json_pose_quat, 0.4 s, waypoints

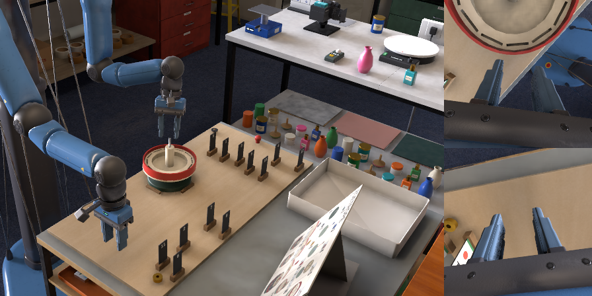R 605 -248 83, 0 0 -100, -100 0 0, 40. L 396 201 122, 12 -21 -97, -87 -50 0, 41. Base. Camera 1419 -961 1066, -48 69 -54, 80 60 6
{"right": {"position": [0.605, -0.248, 0.083], "rotation": [0.001, 0.708, -0.707, -0.001], "gripper": 0.040}, "left": {"position": [0.396, 0.201, 0.122], "rotation": [0.062, 0.860, -0.495, 0.106], "gripper": 0.041}, "base": [0.000, 0.000, 0.000]}

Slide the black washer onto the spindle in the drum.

{"right": {"position": [0.606, -0.249, 0.083]}, "left": {"position": [0.397, 0.362, 0.094], "rotation": [0.070, 0.858, -0.494, 0.122]}}
